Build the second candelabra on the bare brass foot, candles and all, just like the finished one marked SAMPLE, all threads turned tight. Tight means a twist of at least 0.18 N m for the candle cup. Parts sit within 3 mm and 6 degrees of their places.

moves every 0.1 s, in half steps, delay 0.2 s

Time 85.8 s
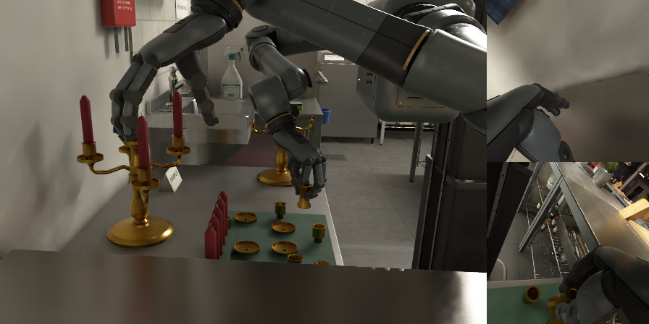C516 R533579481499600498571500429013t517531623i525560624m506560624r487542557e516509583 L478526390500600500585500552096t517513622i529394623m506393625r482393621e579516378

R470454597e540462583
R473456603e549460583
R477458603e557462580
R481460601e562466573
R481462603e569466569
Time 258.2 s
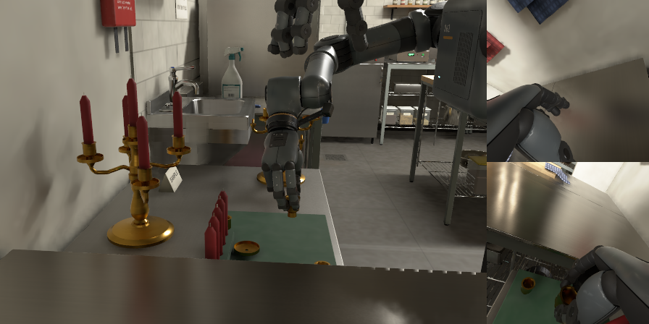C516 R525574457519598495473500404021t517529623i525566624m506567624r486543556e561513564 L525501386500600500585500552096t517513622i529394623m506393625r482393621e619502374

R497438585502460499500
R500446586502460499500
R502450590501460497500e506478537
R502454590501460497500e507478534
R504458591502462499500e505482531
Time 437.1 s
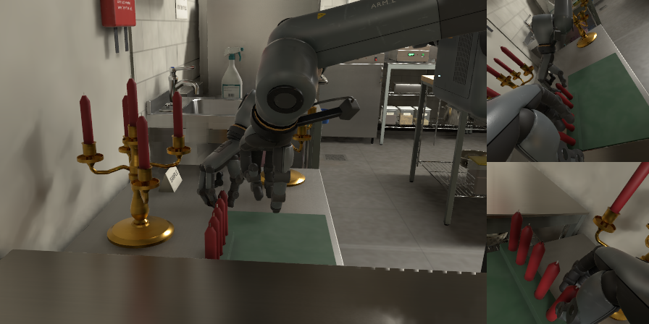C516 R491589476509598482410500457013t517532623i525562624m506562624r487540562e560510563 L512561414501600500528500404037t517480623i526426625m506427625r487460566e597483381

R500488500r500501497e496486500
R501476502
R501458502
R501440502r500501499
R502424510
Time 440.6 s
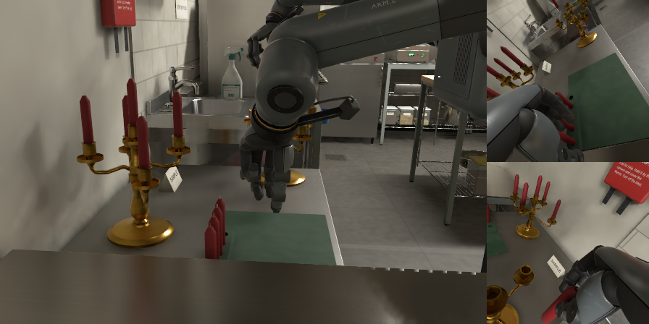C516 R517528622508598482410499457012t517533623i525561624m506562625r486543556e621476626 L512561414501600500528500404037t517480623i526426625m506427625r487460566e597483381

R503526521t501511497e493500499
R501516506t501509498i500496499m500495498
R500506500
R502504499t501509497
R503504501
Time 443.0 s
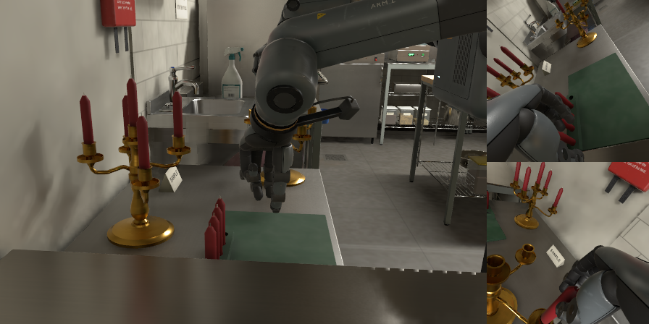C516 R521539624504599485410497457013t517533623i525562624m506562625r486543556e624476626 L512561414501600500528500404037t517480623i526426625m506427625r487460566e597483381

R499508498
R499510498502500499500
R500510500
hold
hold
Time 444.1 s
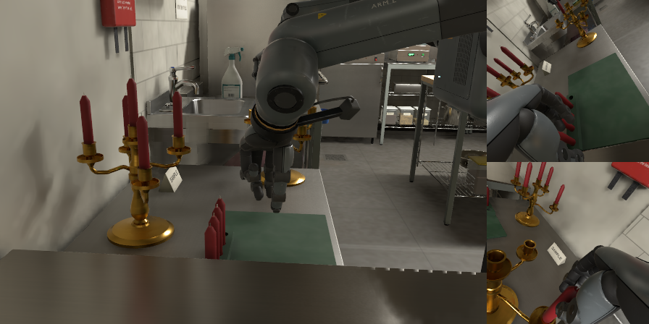C516 R521544624505599486410498457013t517533623i525562624m506562625r486543556e623477626 L512561414501600500528500404037t517480623i526426625m506427625r487460566e597483381

Rt500499500i500501500m500501500
Rt500499500
Rt500498500i500502500m500502500
Rt500498500i500503500m500503500
Rt500494500i501506500m500507500r500499502
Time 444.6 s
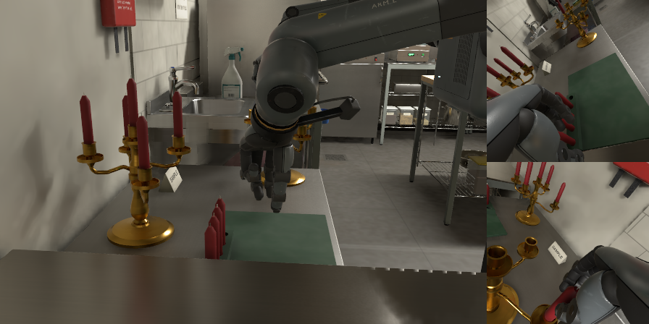C516 R521545624505599486410498457016t517531623i525563624m506563625r486543556e623477626 L512561414501600500528500404037t517480623i526426625m506427625r487460566e597483381

Rr500499505
Ri500504500r500498506
Rt500498500m500501500r500498506
Rr500499505
hold
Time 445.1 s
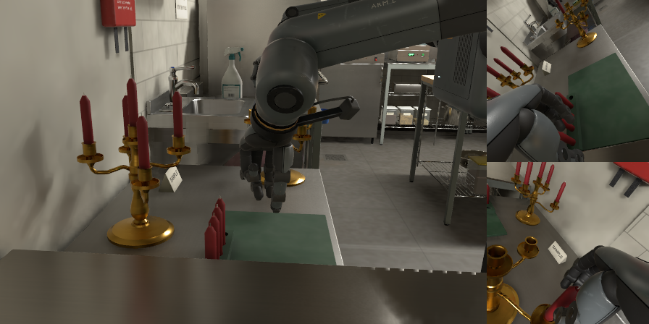C516 R521545624505599486410498457028t517525623i526569624m506570625r487541561e623477626 L512561414501600500528500404037t517480623i526426625m506427625r487460566e597483381

Rt500499500r500500502
hold
hold
R500488500
R500474500
R501454497501500502500
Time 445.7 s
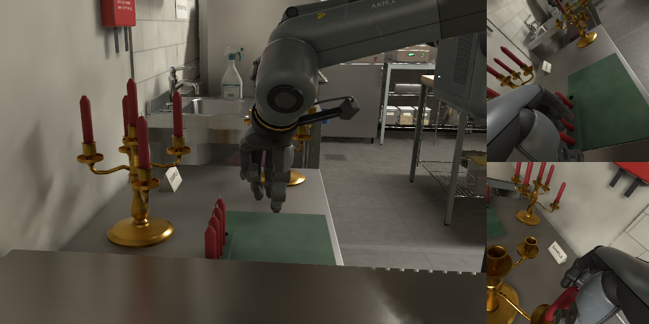C516 R521545624505599486410498457030t517524623i526570624m506570625r487540566e623477626 L512561414501600500528500404037t517480623i526426625m506427625r487460566e597483381

R503446488t500498500i500502500m500502499
R511466453503502501500
R517492417503504501500m500502500
R518508399503504501500
R515512394502504499500
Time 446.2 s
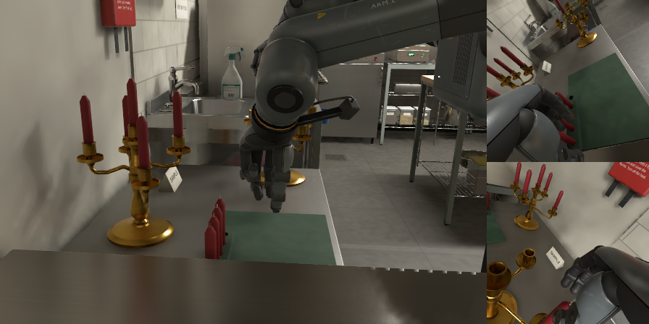C516 R522536617504599487409498458033t517522623i526571624m506572624r487540566e629475626 L512561414501600500528500404037t517480623i526426625m506427625r487460566e597483381

R513514395502504499500
R511514394503502501500
R507514396501502502500
R506516394501502502500
R502516395503502501500
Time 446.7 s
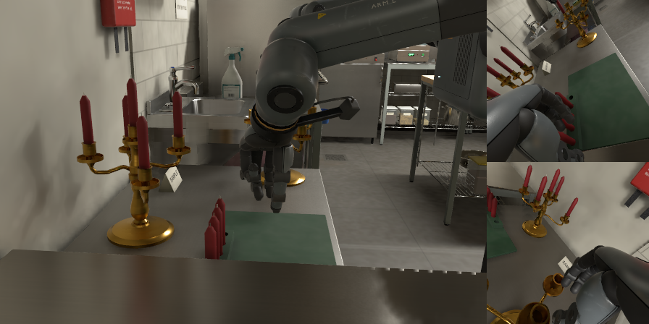C516 R525539592503599490408499461034t517522623i526572624m506573625r487540566e632474626 L512561414501600500528500404037t517480623i526426625m506427625r487460566e597483381

R498516395503504501500e451508498
R493518393
R491516394501502502500
R490518397
R487518396501504502500
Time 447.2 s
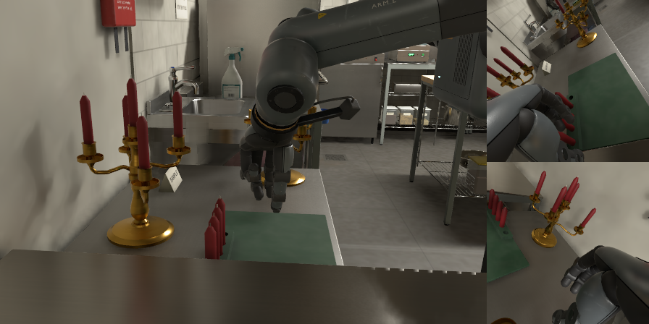C516 R525543563502600492407499463034t517522623i526572624m506573625r487540566e620477626 L512561414501600500528500404037t517480623i526426625m506427625r487460566e597483381

R483518396503504501500
R479520397503504501500e403528461
R475520399e408524452
R474520400501502502500
R471520399503502501500
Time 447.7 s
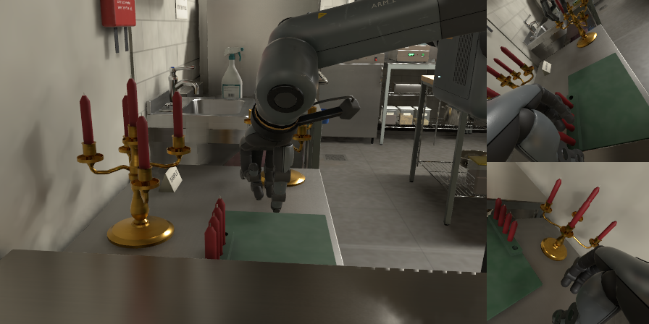C516 R521549532502600494406500466034t517522623i526572624m506573625r487540566e591485616 L512561414501600500528500404037t517480623i526426625m506427625r487460566e597483381

R467520401503504501500
R466522403
R463524405502502504500e436522417
R459524407503502503500e442518412
R457526407503502501500e449520404
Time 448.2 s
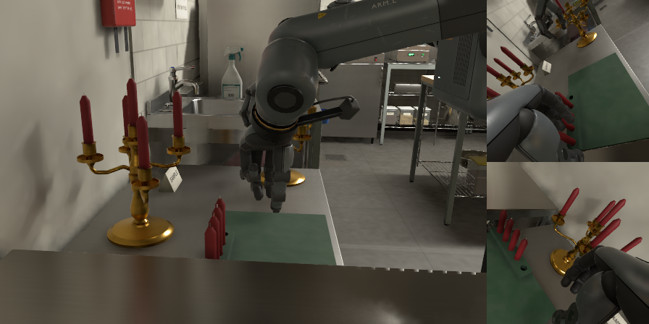C516 R512555505502600496405501468034t517522623i526572624m506573625r487540566e569493595 L512561414501600500528500404037t517480623i526426625m506427625r487460566e597483381

R456528408503504501500e459526402 Le502504499
R452526410e466524397
R452532414501502502500e477524398 Le498498501
R451534421501504502500e485526397
R456532434502504504500
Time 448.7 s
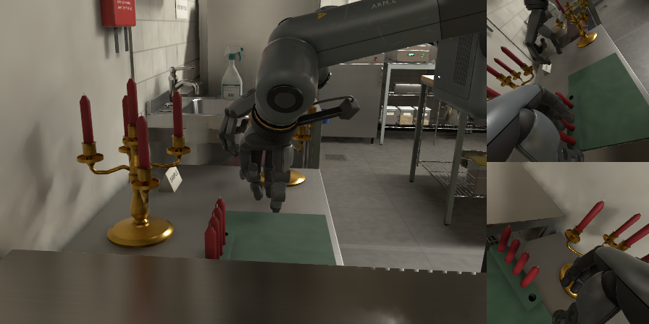C516 R501561482502600498404501471034t517522623i526572624m506573625r487540566e560498573 L512561414501600500528500404037t517480623i526426625m506427625r487460566e598484381

R465534448502502504500
R476530467501502502500
R487526486
R493514499
hold
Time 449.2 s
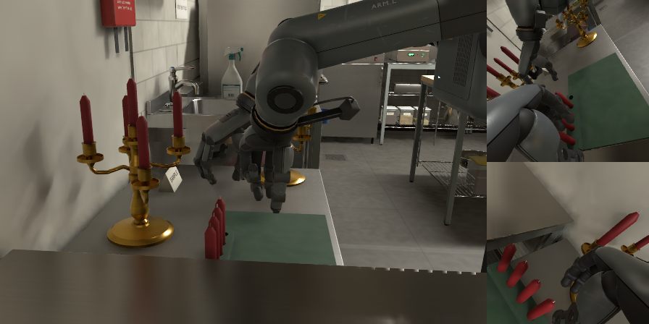C516 R491571465501600500404501473034t517522623i526572624m506573625r487540566e559504550 L512561414501600500528500404037t517480623i526426625m506427625r487460566e597483381

hold
R500500500
R500502500
R500510500
R498524501503500501500
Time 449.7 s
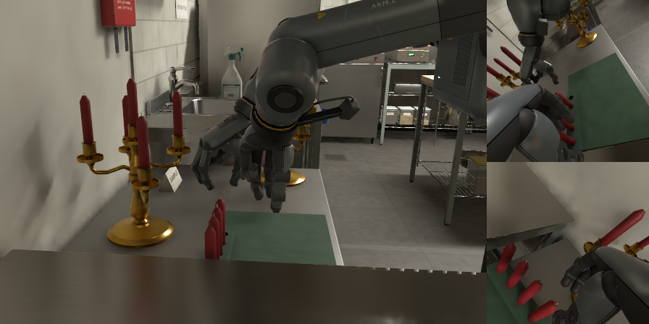C516 R490572464501600500404501473034t517522623i526572624m506573625r487540566e559506549 L512561414501600500528500404037t517480623i526426625m506427625r487460566e597483381

R498540501
R498552501500500500500
R500552500e508524488
R502544499t500501500i500499500m500498500e508520488
R502534499t500504500e507518490
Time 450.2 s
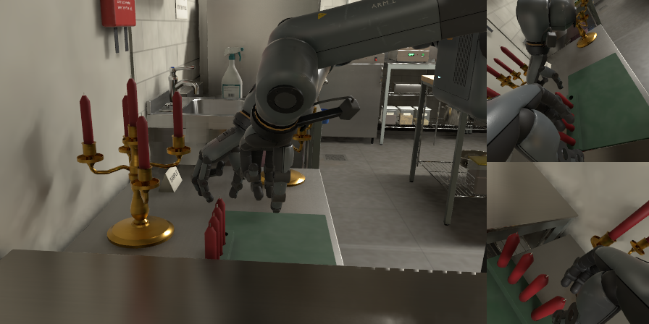C516 R490582464501600501404501473034t517522623i526572624m506573625r487540566e561511546 L512561414501600500528500404037t517480623i526426625m506427625r487460566e597483381

R501524502t500501500e504514494
R499510503t500505499i500499500m500498499e501506497
Rt500499500m500499500
R502500499
Rt500500501i500499501m500498501
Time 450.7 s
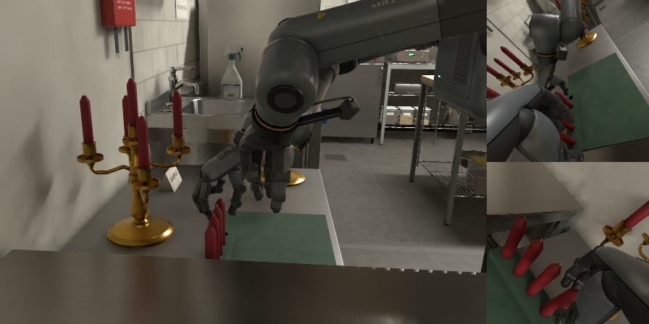C516 R490589464501600501404501473028t517525623i526570624m506570624r487540566e562514544 L512561414501600500528500404037t517480623i526426625m506427625r487460566e597483381

Rt500507500i499493500m500493500
Rt500511500i499488500m500488500
Rt500502499i500498499m500498499
Rt501506499i500497499m500497499r500500499
Rt501511497i500496499m500496498r500500497
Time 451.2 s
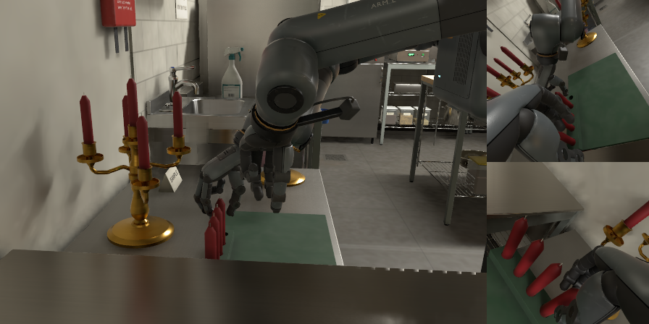C516 R490589464501600501404501473015t517531624i525562625m506562625r487540566e562514544 L512561414501600500528500404037t517480623i526426625m506427625r487460566e597483381

Rt501513497i500494499m500494498
Ri500494499m500494498r500500497
Rt501509497r500500497
Rr500500497
Ri500495498r500500497
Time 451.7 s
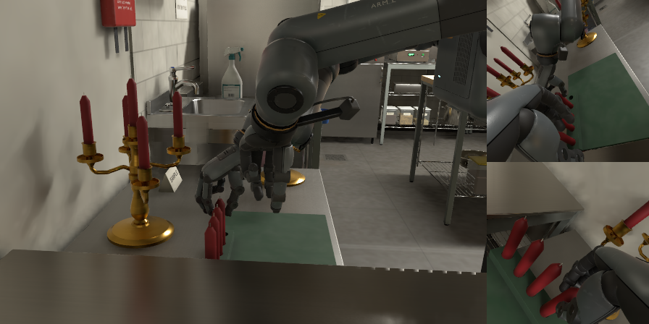C516 R490589464501600501404501473012t517533623i525562624m506562624r487540563e562514544 L512561414501600500528500404037t517480623i526426625m506427625r487460566e597483381

R500498500r500500497
R500490500
R500476500
R501458502t501509498m500495498r500501499
R502444504
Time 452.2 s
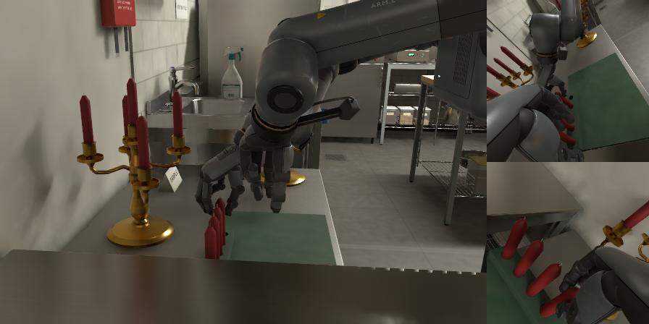C516 R490588464501600501404501473012t517533623i525562624m506562624r487540559e561514544 L512561414501600500528500404037t517480623i526426625m506427625r487460566e597483381

R509432520500494500500e485454544
R518424538500488500500r500501499
R528428562499486498500t501510497
R538432577499484498500t501512497i500495499m500494498r500501499
R542442586499484498500t501513496i500494498m500493497r500501499
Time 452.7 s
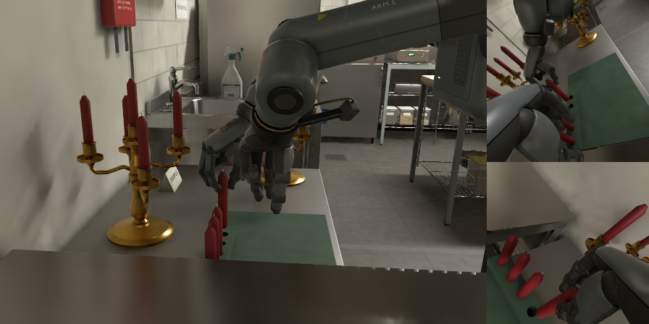C516 R493570469500600501405500468013t517532623i525562624m506562624r487542557e558502560 L512561413501600500528500404037t517480623i526426625m506427625r487460566e597483381

R543448588502486499500t501514496e524456604
R543454588502486499500i499493498e532458598
R544458590501486497500e542464600
R544462592501486497500e551466596
R544462594501486497500e559462590
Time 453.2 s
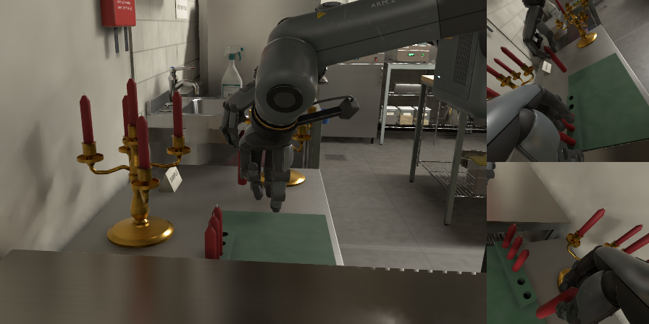C516 R504556493499600500411499455012t517533623i525562624m506562624r486543556e566492589 L512561414501600500528500404037t517480623i526426625m506427625r487460566e597483381

R546464595501486497500e570464589
R545464594501486497500e574468580
R546468595501486497500e585464575
R547468597501486497500
R546470595501486497500
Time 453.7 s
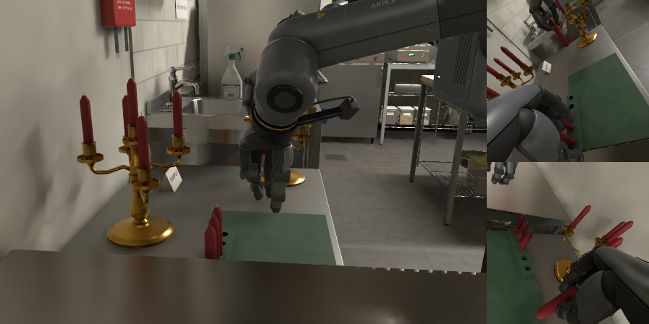C516 R516546518499600501417500444012t517533623i525562624m506562624r486543556e585482611 L512561414501600500528500404037t517480623i526426625m506427625r487460566e597483381

R546470595499486498500
R544472596500486500500
R545472598502486499500
R547472597501486497500
R546474595501486497500
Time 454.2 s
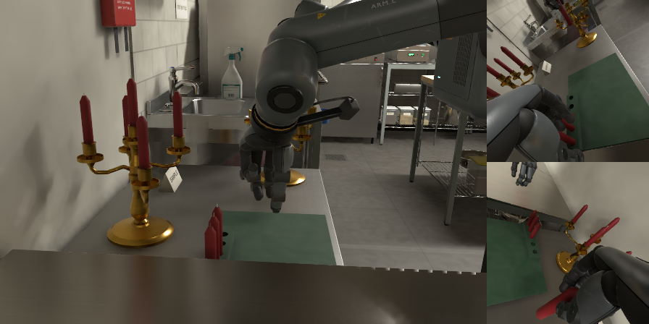C516 R528538544499600501425499434012t517533623i525562624m506562624r486543556e613476624 L512561414501600500528500404037t517480623i526426625m506427625r487460566e597483381

R545474598501486497500
R545476598501486497500
R545476598499486498500
R545476598499484498500
R544476596501484497500
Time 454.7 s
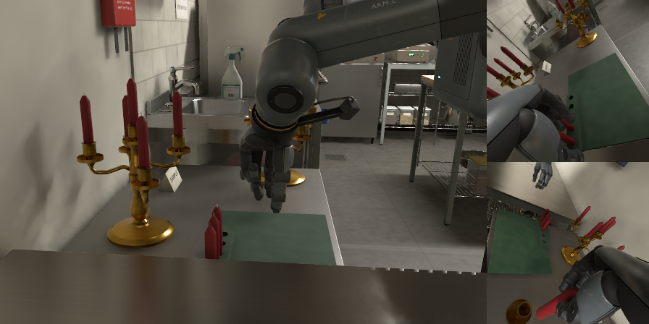C516 R541531570499600501434500425012t517533623i525562624m506562624r486543556e639472625 L512561414501600500528500404037t517480623i526426625m506427625r487460566e597483381

R544480594501484497500
R538484584500484500500e539510493
R532488569500486500500
R523492551501488497500
R516498535501490497500
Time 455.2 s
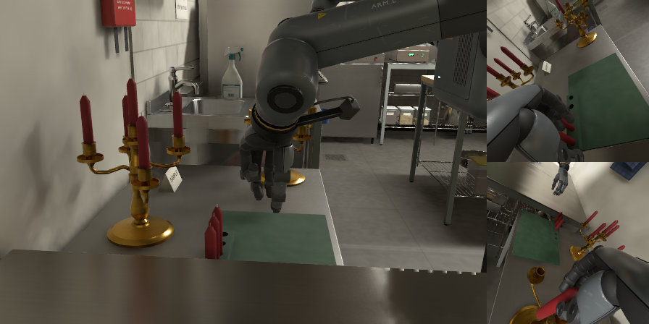C516 R552526592498600501445500417012t517533623i525562624m506562624r486543556e651473622 L512561414501600500528500404037t517480623i526426625m506427625r487460566e597483381

R506502517t502511497i500494498m500494498
R501504506t501508497i500495498m500495498
R500504500
hold
R500502500i500496499
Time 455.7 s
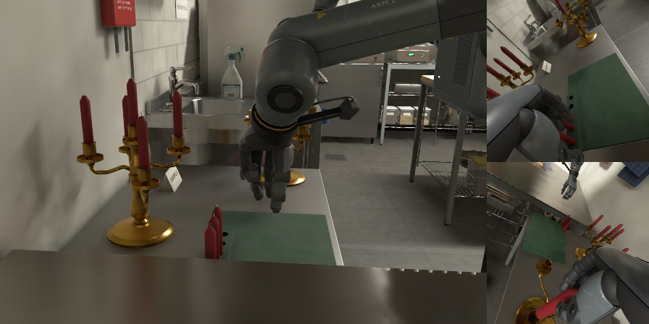C516 R555525600499600501451500413012t517533623i525561624m506562624r486543556e653474622 L512561414501600500528500404037t517480623i526426625m506427625r487460566e597483381

hold
hold
R500500500
hold
hold
R501506502
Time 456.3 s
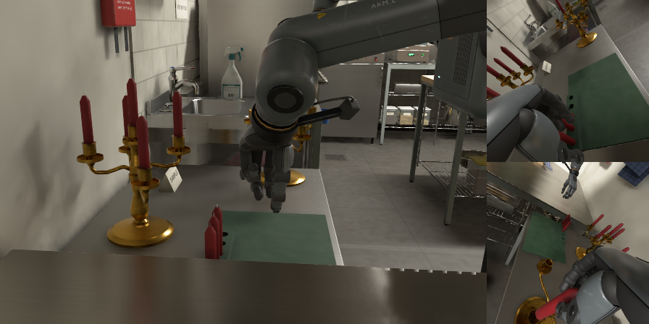C516 R555526600499600501451500413012t517533623i525562624m506562624r486543556e653474622 L512561414501600500528500404037t517480623i526426625m506427625r487460566e597483381

R501514502497500499500
R499524503
R498528501
R500526500
R502520499
hold
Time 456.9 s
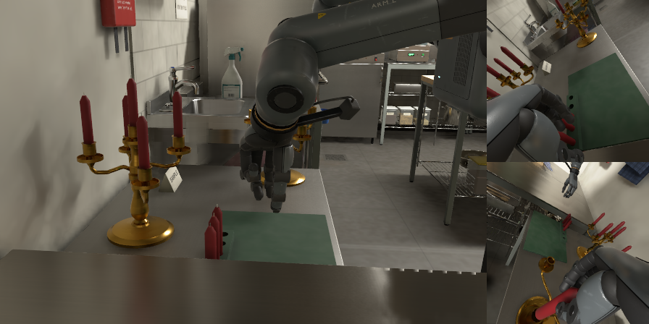C516 R555531600500600500451499413012t517533623i525562624m506562624r486543556e652474622 L512561414501600500528500404037t517480623i526426625m506427625r487460566e597483381

hold
hold
R498504501
R498508501
R498510501498500501500
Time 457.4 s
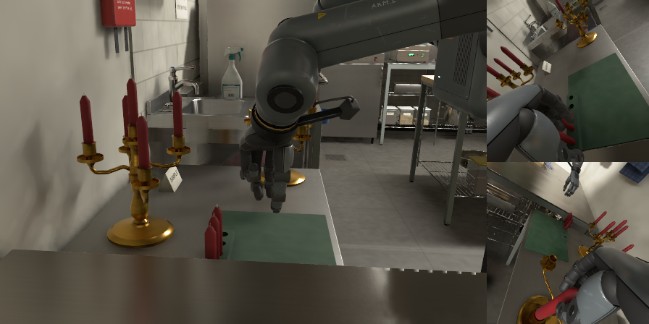C516 R555533600500600500451499413012t517533623i525562624m506562624r486543556e652474622 L512561414501600500528500404037t517480623i526426625m506427625r487460566e597483381

R500510500
hold
hold
hold
R500508500
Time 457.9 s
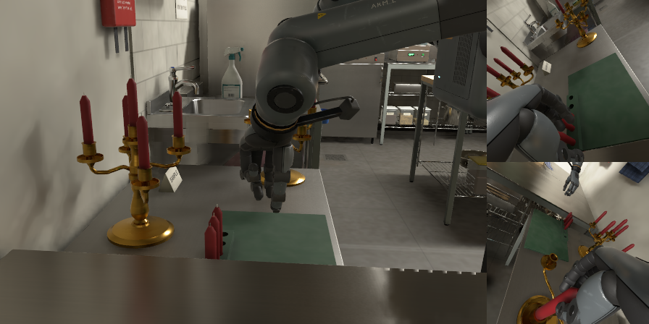C516 R555535600499600499451499413012t517533623i525562624m506562624r486543556e651474622 L512561414501600500528500404037t517480623i526426625m506427625r487460566e597483381

R500518500
R500520500
R500516500t501507499i500496499m500497499
R500510500t500502500i500499500m500499500
Rt500499500i500501500m500501500
Ri500502500m500501500
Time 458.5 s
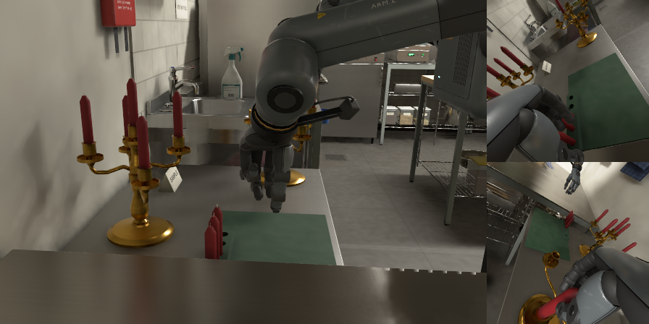C516 R555539600499600499451499413013t517532623i525562624m506562624r486543556e650473623 L512561414501600500528500404037t517480623i526426625m506427625r487460566e597483381

Rt500498500i500502500m500502500
Rt500498500i500503500m500503500
Rt500494500i500505500m500506500r500499502
Ri500505500r500499505
Rt500496500m500504500r500498507
